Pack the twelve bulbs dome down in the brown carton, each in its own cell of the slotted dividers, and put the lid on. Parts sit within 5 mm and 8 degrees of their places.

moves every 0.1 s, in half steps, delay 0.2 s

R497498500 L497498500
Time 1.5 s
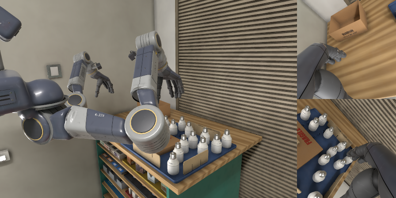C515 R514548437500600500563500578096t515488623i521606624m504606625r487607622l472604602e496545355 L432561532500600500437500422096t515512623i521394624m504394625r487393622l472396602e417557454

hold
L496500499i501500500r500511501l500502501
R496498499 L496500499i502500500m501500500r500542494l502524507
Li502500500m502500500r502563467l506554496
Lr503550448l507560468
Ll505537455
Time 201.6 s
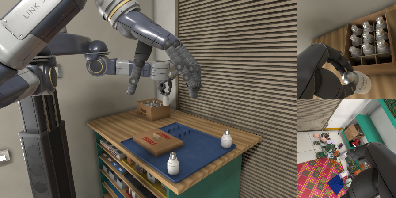C515 R504519340500600500598500478096t515488623i521606624m504606625r487607622l472604602e422516320 L527575582503600507585501447019t514470624i524436625m506436625r490457556l478458551e511525495

L496500585500486497500
L496500564500490497500
L497498533501494499500
hold
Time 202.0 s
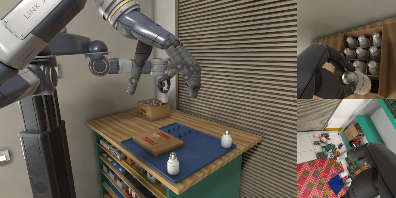C515 R504518340500600500598500478096t515488623i521606624m504606625r487607622l472604602e422516320 L526576602503600507590500457019t514470624i524436625m506436625r490457556l478458551e508524518

hold
hold
hold
hold
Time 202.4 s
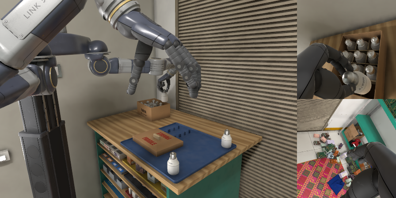C515 R504519340500600500598500478096t515488623i521606624m504606625r487607622l472604602e422516320 L526575602503600508591500458019t514470624i524436625m506436625r490457556l478458551e507524520

L499500499
hold
hold
hold
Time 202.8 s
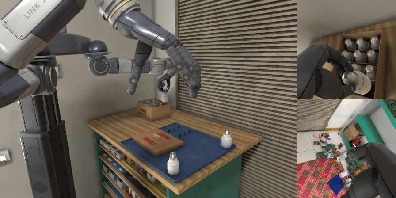C515 R504519340500600500598500478096t515488623i521606624m504606625r487607622l472604602e422516320 L527576602503600508591500458019t514470624i524436625m506436625r490457556l478458551e508524520

L496522502
L496548502497500500500
L497566503t502489497
L497574503499500499500e489530512
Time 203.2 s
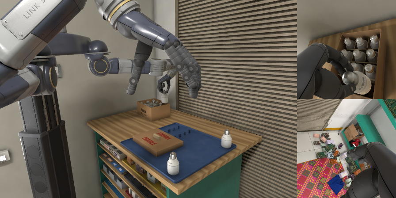C515 R504519340500600500598500478096t515488623i521606624m504606625r487607622l472604602e422516320 L526581602503600507591500458019t514470624i524436625m506436625r490457556l478458551e507527521

L493576502498500493500e493526505
L490568499498500487500
L486550501498500485500
L486534501496500483500
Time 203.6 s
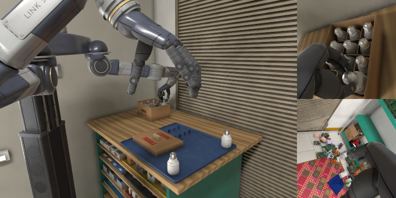C515 R504518340500600500598500478096t515488623i521606624m504606625r487607622l472604602e422516320 L526597603508600506591495458019t515470624i524436625m506436625r490457556l478458551e505533522

L492526500
L497522500
L497512500
L497504500
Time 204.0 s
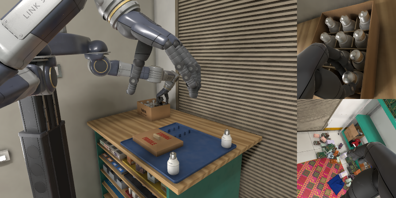C515 R504519340500600500598500478096t515488623i521606624m504606625r487607622l472604602e422516320 L525604603515599504590488458019t515470624i524436625m506436625r490457556l478458551e505535521

hold
Lt501492498i499504499m500503499
Lt500497500i500501500m500501500
L496502502t500501500i500499500m500499500
Lt500502500i500498500m500498500
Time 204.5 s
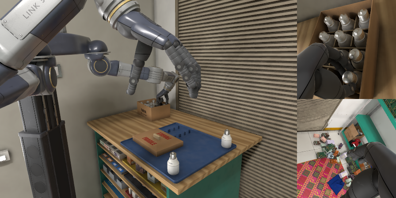C515 R504519340500600500598500478096t515488623i521606624m504606625r487607622l472604602e422516320 L525604603515599504590488458019t515470625i524436625m506436625r490457556l478458551e505536521

Lt500503500i500496500m500496500
hold
Lm500499500r500500501
hold
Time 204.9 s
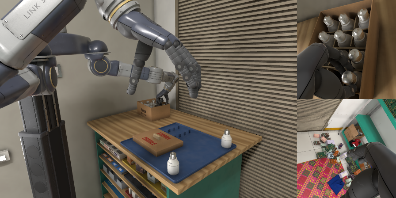C515 R504519340500600500598500478096t515488623i521606624m504606625r487607622l472604602e422516320 L524605603515599504590488458026t515473625i524432626m506432625r490457556l478458551e505536521

Lr500501502l500501501
Lr500502504l500501503
Li499500500r500501504
L499484499m500499500l501501506
L499458499r500501505
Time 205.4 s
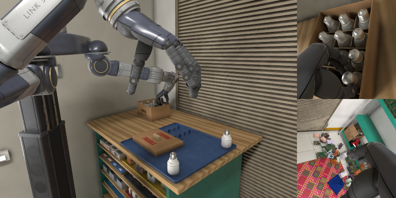C515 R504519340500600500598500478096t515488623i521606624m504606625r487607622l472604602e422516320 L524605603515599504590488458027t515474625i524432626m506433625r490459560l478459554e505536521

L498436487500504500500t500506500i500495500m500494500r500501505l500500503e517466475
L495424463500508500500r500501503l500500502e525458445
L495438434499512501500r500500502
L497468408499518501500
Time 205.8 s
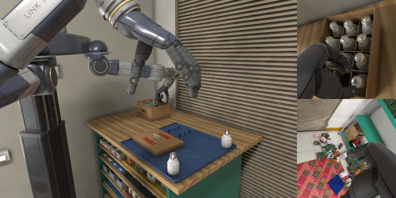C515 R504518340500600500598500478096t515488623i521606624m504606625r487607622l472604602e422516320 L524593600515599503589488456035t515478625i524428626m506428625r490460565l478460558e508529514

L497490395500522503500l501501501e506504379
L496498391499524504500e495502377
L494500393499524504500e485502385
L493500394500522503500e476504389
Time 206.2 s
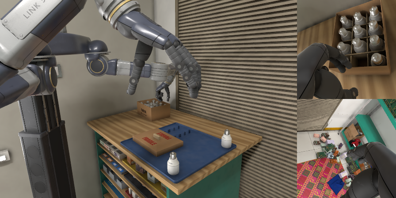C515 R504519340500600500598500478096t515488623i521606624m504606625r487607622l472604602e422516320 L524588578514599501581489442038t515480625i524427626m506426625r490460566l479461560e510528488

L494500393500522503500e466502391
L496500394499522504500e459498399
L496500394499522504500e451502405
L496500394499522504500e443502408
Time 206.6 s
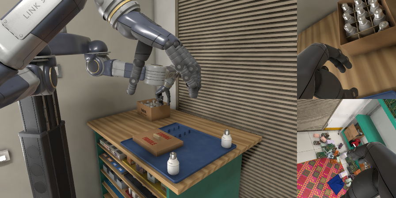C515 R504519340500600500598500478096t515488623i521606624m504606625r487607622l472604602e422516320 L523588554512599499570491429038t515480625i524427626m506426625r490460566l479461560e503528464

L496500394500522503500e434500411
L496500394500522503500e431502422
L496500394500524503500e425498427
L496500394500524503500e423496436
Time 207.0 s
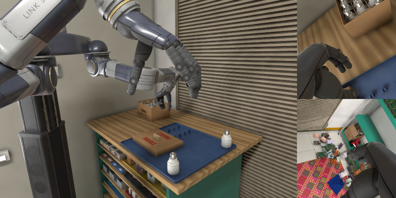C515 R504519340500600500598500478096t515488623i521606624m504606625r487607622l472604602e422516320 L522588530509600498557493418038t515480625i524427626m506426625r490460566l479461560e488529444

L496500394499522504500e423496445
L497500395499522504500e424498453
L497500395500522503500e424498461
L499500394500522503500e425498467
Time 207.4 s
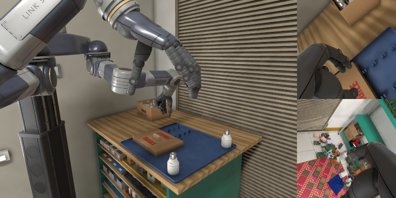C515 R504519340500600500598500478096t515488623i521606624m504606625r487607622l472604602e423516320 L522588506506600497541494409038t515480625i524427626m506426625r490460566l479461560e470528431

L496500394500524503500e431498475
L496500394501524501500e432498479
L496500394501522501500e443500486
L497500395500522503500e450498490
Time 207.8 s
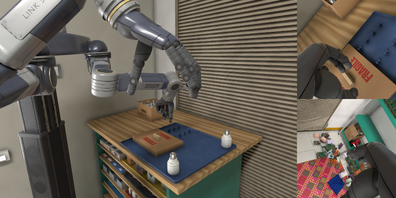C515 R504519340500600500598500478096t515488623i521606624m504606625r487607622l472604602e423516320 L521588482504600497525496403038t515480625i524427626m506426625r490460566l479461560e453528425

L497498395500524503500e460498494
L496498394500524503500e464496495
L496500394501522501500e473498497
L497500393501522501500e480496498
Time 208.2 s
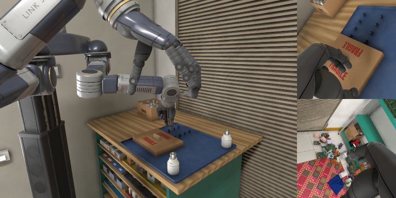C515 R504519340500600500598500478096t515488623i521606624m504606625r487607622l472604602e423516320 L520588458502600498507498400038t515480625i524427626m506426625r490460566l479461560e443528423

L497502395501524501500e490500499
L496506397500524503500e497502500
L496520418500518503500e507508501
L497538452500510500500e511516502
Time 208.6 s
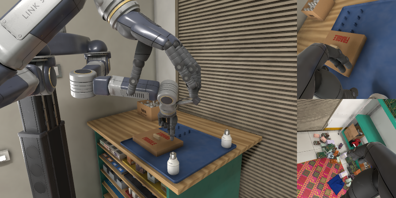C515 R504519340500600500598500478096t515488623i521606624m504606625r487607622l472604602e423516320 L520589434500600500490500401038t515480625i524427626m506426625r490460566l479461560e440528423

L499536483
L500518497
hold
hold
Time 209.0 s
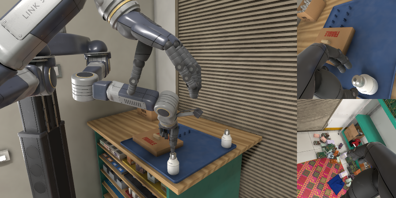C515 R504519340500600500598500478096t515488623i521606624m504606625r487607622l472604602e423516320 L520595427500600501485501401038t515480625i524427626m506426625r490460566l479461560e441530423

hold
L497498503
L497502503
L499518504
L499534504
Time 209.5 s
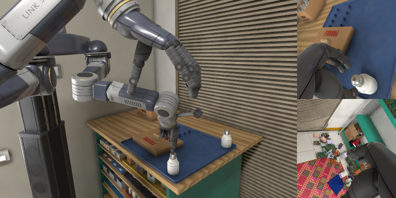C515 R504519340500600500598500478096t515488623i521606624m504606625r487607622l472604602e423516320 L520596427500600500485500401038t515480625i524427626m506426625r490460566l479461560e441531423

L499540504
L500534503
L500520503
hold
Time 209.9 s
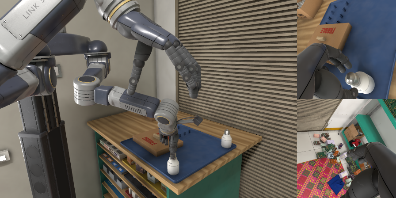C515 R504519340500600500598500478096t515488623i521606624m504606625r487607622l472604602e423516320 L520604427500600500485500401038t515480625i524427626m506426625r490460566l479461560e442535424

hold
L497498503t500494500i500505500m500504500
Lt500487500i500513500m500512500
Lm500512500
Lt501495499i500503499m500502499l500500499
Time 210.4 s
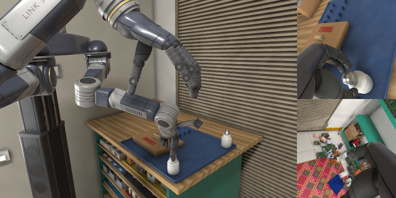C515 R504519340500600500598500478096t515488623i521606624m504606625r487607622l472604602e423516320 L520604427500600500485500401033t515477625i524430626m506429625r490460566l479461560e442536424

Lt501492497i499503498m500502498r500499498l500499498
Lt501487496i499504498m500504498r500500497l501500497
Lt501489497i499506499r500500497l501500497
Lr500500497l501500497
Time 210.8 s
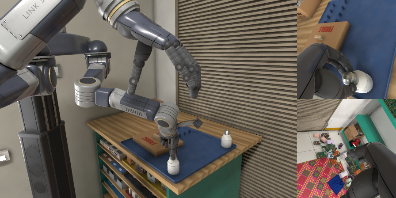C515 R504519340500600500598500478096t515488623i521606624m504606625r487607622l472604602e423516320 L520604427500600500485500401020t515470624i524436625m506435625r490460565l479461558e442536424

L497494503r500500497
L497472503r500500497l500500498e501482496
L499444501e495468493
L499416501r500499497l500500498e491456492
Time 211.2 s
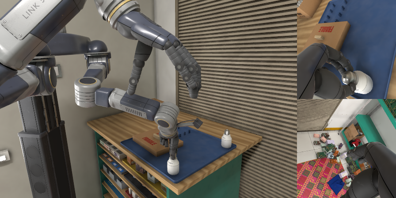C515 R504519340500600500598500478096t515488623i521606624m504606625r487607622l472604602e423516320 L520603427500600500485500401019t515469624i524436626m506435625r490460561l479461555e442534424

L499398507500502500500e488450492
L497394521e487450494
L497406543500504500500r500499498l500499498e488458495
L497438572500506500500e477472498
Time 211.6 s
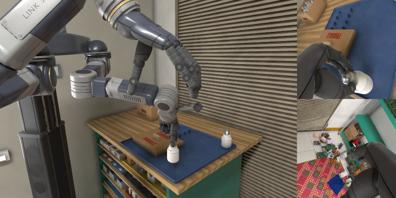C515 R504519340500600500598500478096t515488623i521606624m504606625r487607622l472604602e423516320 L520584428500600500484500401019t515469624i524436626m506435625r490459558l479461553e439524422

L495470598500508500500e479490500
L494490611500510500500r499499499l500499499e479498500
L495500614500510500500e492502500
L494502611503510500500e500498500
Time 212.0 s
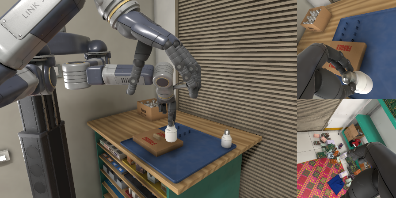C515 R504519340500600500598500478096t515488623i521606624m504606625r487607622l472604602e423516320 L519573445500600499480499402019t515469624i524436626m506435625r490459556l478460551e434519422

L496500612503510500500e508494500
L493502612501510499500e518496500
L495502614501512499500e530490500
L495502614500512500500e543486501
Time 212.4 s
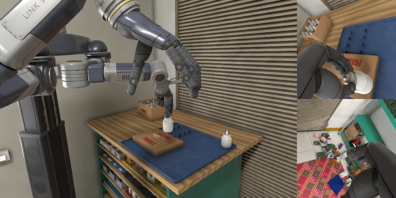C515 R504519340500600500598500478096t515488623i521606624m504606625r487607622l472604602e423516320 L519573469499600500472500404019t515469624i524436626m506435625r490458556l478459551e435518422

L496500612500510500500e554478503
L494502611501510499500e569472511
L494502611501510499500e579466517
L495500614501510499500e593462525
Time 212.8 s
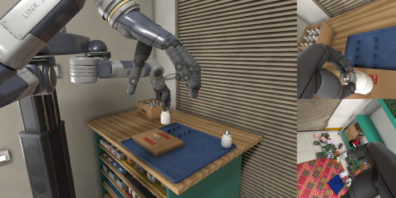C515 R504519340500600500598500478096t515488623i521606624m504606625r487607622l472604602e423516320 L518574494499600499464499407019t515469624i524436626m506435625r490458556l478459551e447513423

L495504614500510500500e607456540
L496502612500510500500e612452555
L496502612501510499500e610462569
L495500614501510499500e608474581
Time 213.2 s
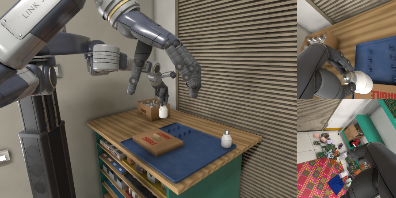C515 R504519340500600500598500478096t515488623i521606624m504606625r487607622l472604602e422516320 L517574518499600499457499410019t515469624i524436626m506435625r490458556l478459551e471503432

L495502614500512500500e605492592
L495502614500512500500e597510598
L493502612501512499500e585518603
L494502611501512499500e572520608
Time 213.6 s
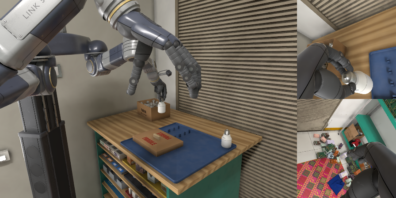C515 R504519340500600500598500478096t515488623i521606624m504606625r487607622l472604602e422516320 L516575542499600499450499413019t515469624i524436626m506435625r490458556l478459551e494500452

L494502611501510499500e560520610
L493502612501510499500e547520618
L493500612500510500500e535518620
L494500611500510500500e522514616
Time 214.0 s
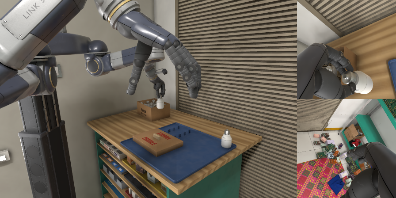C515 R504519340500600500598500478096t515488623i521606624m504606625r487607622l472604602e422516320 L515575566500600500443500418019t515469624i524436626m506435625r490458556l478459551e507504477

L494502605501510499500e511514607
L495500587501508499500e502510591
L496500564501506499500
L497500533
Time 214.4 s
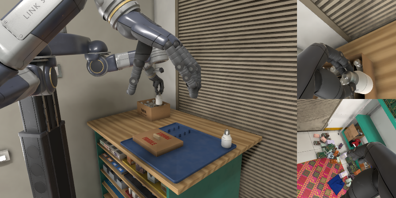C515 R504519340500600500598500478096t515488623i521606624m504606625r487607622l472604602e422516320 L515576590500600500437499422019t515469624i524436626m506435625r490458556l478459551e510507502

L498498509
hold
hold
hold
